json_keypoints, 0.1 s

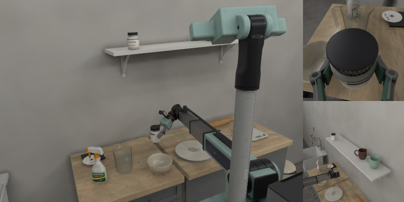R 789 70 174, -16 85 -51, 98 19 0, 69. Camera -485 629 890, 87 -37 -33, -41 -91 -5
{"arm": {"points": [808.5, -31.5, 234.6, 745.2, 61.7, 173.8, 832.5, 78.6, 173.8]}}

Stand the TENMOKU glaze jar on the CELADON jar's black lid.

{"arm": {"points": [801.0, -29.9, 303.3, 748.2, 68.4, 243.9, 826.7, 78.6, 243.8]}}
